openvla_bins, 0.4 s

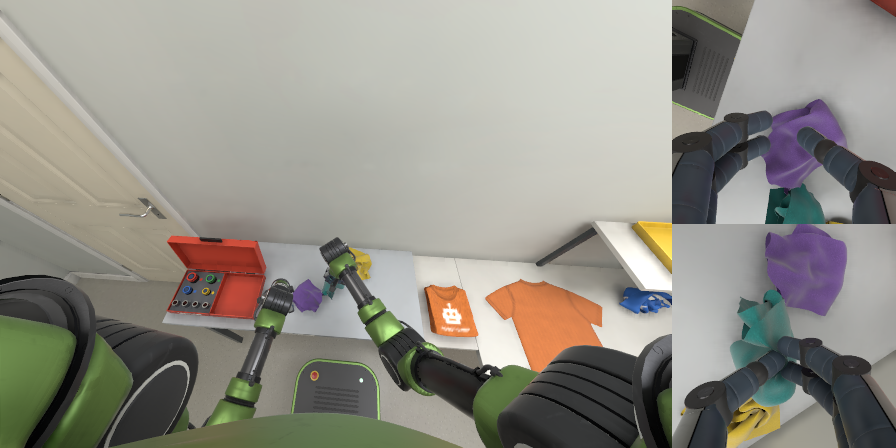R -15 227 913, -32 46 83, -87 -49 -6, 0, tips 0 -8 145, 12 3 147, -12 4 146. L -189 307 877, 1 59 81, -28 -77 57, 20, tips 0 19 145, 12 -18 146, -12 -18 147. Base. Camera 1011, 0 -59 -81

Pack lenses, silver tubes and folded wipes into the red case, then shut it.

127 125 126 130 127 129 1 128 128 128 128 128 128 128 128 128 128 128 128 128 128 128 40 128 128 128 128 128 128 128 128 128 128 128 128
